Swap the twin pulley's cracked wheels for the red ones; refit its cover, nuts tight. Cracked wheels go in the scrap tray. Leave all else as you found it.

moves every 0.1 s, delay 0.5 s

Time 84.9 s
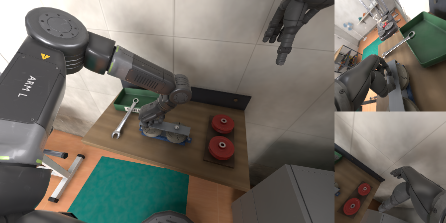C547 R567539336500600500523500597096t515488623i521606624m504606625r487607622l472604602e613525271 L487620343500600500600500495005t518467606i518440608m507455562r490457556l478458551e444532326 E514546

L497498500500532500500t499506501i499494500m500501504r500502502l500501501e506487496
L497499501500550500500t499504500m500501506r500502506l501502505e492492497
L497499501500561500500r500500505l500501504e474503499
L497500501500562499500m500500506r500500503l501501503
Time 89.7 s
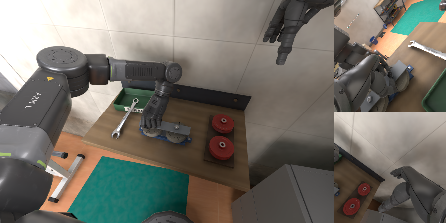C547 R567539336500600500523500597096t515488623i521606624m504606625r487607622l472604602e614525271 L487619343500600499555501584012t517472607i518434608m507457575r490460566l478461560e437550328 E514546

Lt500499498i500503497m500500499r500500499l501500499
Lt501496497i501505496m500500497r500500497l501500497
Lt501495497i502507496
L499500500501491500500t500496498i501506497m500500497r500500497l501500497
L499500500501469500500t500496499i501508497m500500497r500500497l501499497e498503500
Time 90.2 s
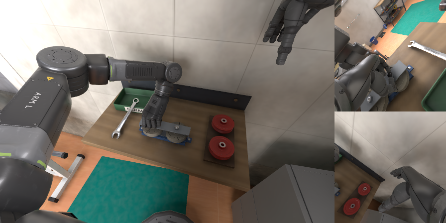C547 R567539336500600500523500597096t515488623i521606624m504606625r487607622l472604602e614525271 L487619343500600499554501584006t517469607i518440609m507457574r490460566l478461560e437550328 E514546

L498500500500448500500m500500497e485502498
L498500501500438499500t500496498m500500497r500500497l500500498
L498501501500436499500m500500497r500499497l500500498e465501492
L498501501500435499500
L498501501500436499500m500500497r500499498l500499498e457496484
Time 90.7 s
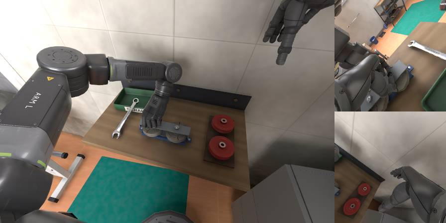C547 R567539336500600500523500597096t515488623i521606624m504606625r487607622l472604602e613525271 L488619343500600500552500586004t518468606i519440608m507457571r490460563l479461557e437551328 E514546

L497501500500436499500
L497501500500438499500m500499497r499499498e463485480
L497501500500444499500
L497501500500448499500l500499499
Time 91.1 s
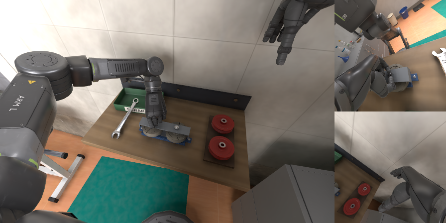C547 R567539336500600500523500597096t515488623i521606624m504606625r487607622l472604602e613525271 L488619343500600501478499598004t517468606i518441608m507457568r490460559l479460554e423552325 E514546

L497501499500457499500e492475491
L498501499500467499500m500499499r500498499
L498501499501473500500
L497501500501475500500
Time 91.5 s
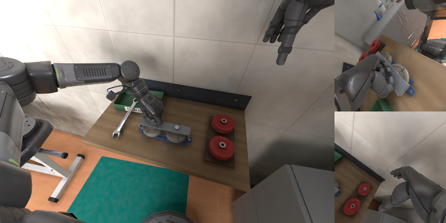C547 R567539336500600500523500597096t515488623i521606624m504606625r487607622l472604602e614525271 L488619344499600500411499546004t517467606i518441608m507457564r490459557l479459552e404550316 E514546

L497501499500476500500
L497501498500476500500e512487505
L498501498500473500500e504510505
L498501499500471500500e497527505
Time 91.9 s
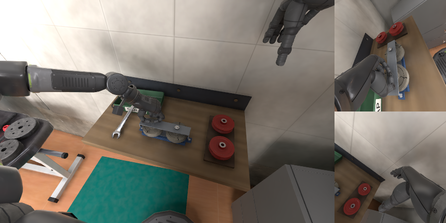C547 R567539336500600500523500597096t515488623i521606624m504606625r487607622l472604602e614525271 L487619345500600500401500488005t517467606i518441609m507456563r490458556l478458551e397543310 E514546

L498501499500470500500e501531508
Re511506490 L498501499500466500500e508531512
L498501498501456501500
L497501498501447501500
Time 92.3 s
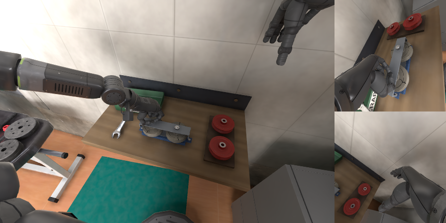C547 R567539336500600500523500597096t515488623i521606624m504606625r487607622l472604602e614525271 L487619344500600500410500456005t517467606i518441609m507455562r490457556l478458551e398535309 E514546

L498501498501440500500
L498501498500437500500e566505538
L498501498500435501500e574500537
Re511504488 L499500498500435502500e576501530
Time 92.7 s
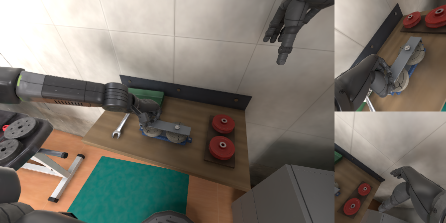C547 R567539336500600500523500597096t515488623i521606624m504606625r487607622l472604602e614525271 L487619344500600499435500424005t517467606i518441609m507455562r490457556l478458551e394546309 E514546

L500501497500436502500e575489523
L500501497500438501500e572474516
Re512510490 L499500498500452501500e558471509
L499500498500466501500e543483506
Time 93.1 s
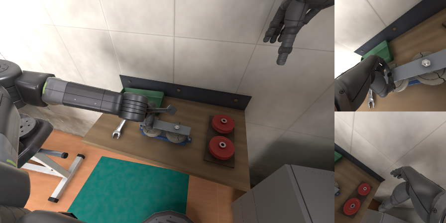C547 R567539336500600500523500597096t515488623i521606624m504606625r487607622l472604602e614525271 L486619344501600499506499400005t517467606i518441609m507455562r490457556l478458551e406552318 E514546

L499499499499477501500e533490502
L499501499499479501500e531491502
L499501499499479500500e529491501
L500501498499480500500e538474497
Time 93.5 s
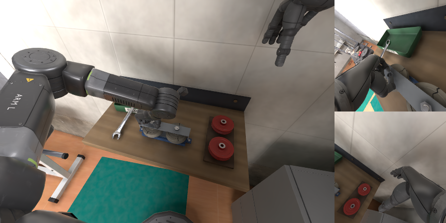C547 R567539336500600501523499597096t515488623i521606624m504606625r487607622l472604602e614525271 L487620343501600500579499439005t517467606i518441609m507455562r490457556l478458551e428548326 E514546

L499501499500486500500e537468494
L499499500500493500500
hold
hold
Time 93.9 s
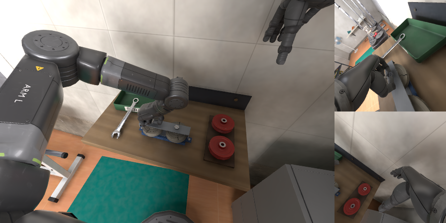C547 R567539336500600500523500597096t515488623i521606624m504606625r487607622l472604602e614525271 L487619343500600500597500474005t517467606i518441609m507455562r490457556l478458551e437542327 E514546

hold
hold
hold
hold
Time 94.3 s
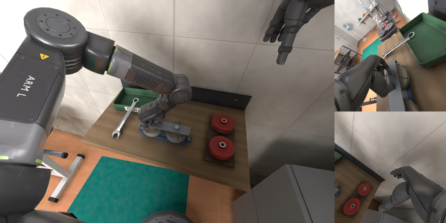C547 R567538336500600500523500597096t515488623i521606624m504606625r487607622l472604602e613525271 L487619343500600500600500494005t518467606i518440609m507455562r490457556l478458551e444532326 E514546

L499500499
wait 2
Lt501498499i501505497
L499500500500501500500t500499500i500501500
L499499500t500501500i500499500
L499499500501502500500t500502500i500499500
L498499499501507500500t500503500i500499499
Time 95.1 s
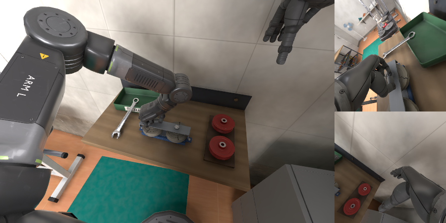C547 R567538336500600500523500597096t515488623i521606624m504606625r487607622l472604602e614524271 L487619343500600500600500495005t518467606i518440609m507455562r490457556l478458551e444532326 E514546

L497499499500515500500t500503500i500498499
L497498500500532500500t499506500i499493499m500501503r500501502l500501501e505489497
L497498501500550500500t499504500i499493499m500501506r500504503l501503503e492491497
L497499501500560500500i499496499m500500507r500501505l501502505e477499498
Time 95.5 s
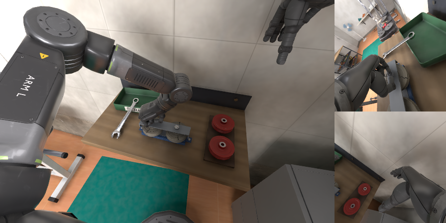C547 R567538336500600500523500597096t515488623i521606624m504606625r487607622l472604602e613525271 L487618343500600499600500493007t518468607i518438610m507455562r490457556l478458551e444532326 E514546

L497501501500562500500m500500506r500501504e466507498
L497500502500562499500m499500505r500499505l500500502
L498501502500563499500m499501504r500501505l500499503e453510490
L499501501500563499500m500501503e446517485
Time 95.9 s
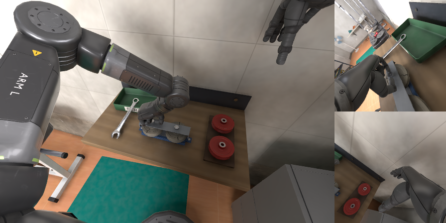C547 R567539336500600500523500597096t515488623i521606624m504606625r487607622l472604602e613525271 L487618343500600500593500464014t517473606i517434608m507455564r490458557l478459551e442530325 E514546

L499501502501562500500r500500502l500500503
L498501502501558499500r500500501
L499500502500556499500
L499501502500546499500e494485492
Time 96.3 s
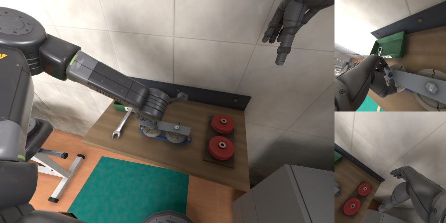C547 R567539336500600500523500597096t515488623i521606624m504606625r487607622l472604602e614525271 L486618343500600499535499406016t517475607i517431608m506456572r490459562l478461556e425531322 E514546

L499500502500533499500
L499500501500524499500
L498500501500521500500
L497500501500521500500
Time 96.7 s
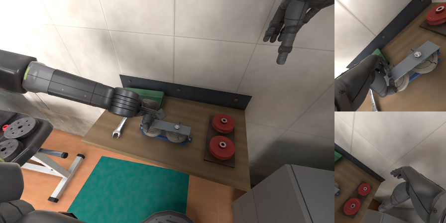C547 R567538336500600500523500597096t515488623i521606624m504606625r487607622l472604602e614525271 L487617344499600500455500411016t517475607i517431608m506457574r490460566l478461559e403536313 E514546

L497500503500521500500e517487507
L498500502500521500500e505509507
L499501501500522500500e495528507
L498501500500524500500e495533507
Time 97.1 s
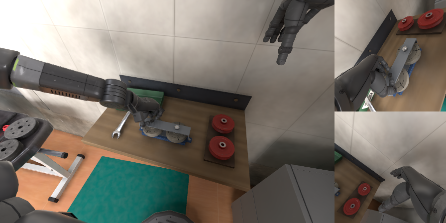C547 R567539336500600500523500597096t515488623i521606624m504606625r487607622l472604602e614525271 L487618344500600500421500439016t517475607i517431608m506457574r490460566l478461559e399532309 E514546

L499500500500525500500e501532509
L499500500500525499500e505529510
L500500500500531499500e512529513
L499501500500542500500
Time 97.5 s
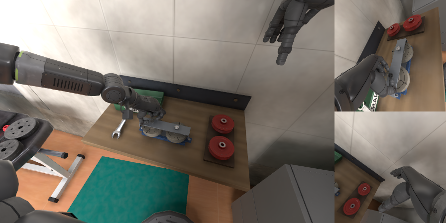C547 R567539336500600500523500597096t515488623i521606624m504606625r487607622l472604602e614525271 L487618344500600500407500463016t517475607i517431608m506457574r490460566l478461559e400530309 E514546

L500502499500552500500
L501500499500559500500e550509531
L500501498500562500500
L500500498500564500500e563500529
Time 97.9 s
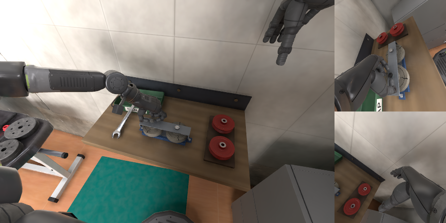C547 R567539336500600500523500597096t515488623i521606624m504606625r487607622l472604602e614525271 L488618344500600500400500496016t517475607i517431608m506457574r490460566l478461559e396545310 E514546

L499502498500563500500
L498502498500564500500e563494520
L497504498501564501500e560491515
L497504498501564501500e554489510
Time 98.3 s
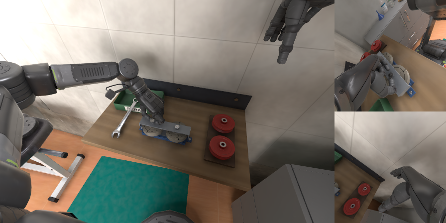C547 R567538336500600500523500597096t515488623i521606624m504606625r487607622l472604602e614525271 L488617344500600500421500562016t517475607i517431608m506457574r490460566l478461559e405553317 E514546

L497504499501556501500e543493506
L497503500501534501500e531495504
L497502500501514501500
hold
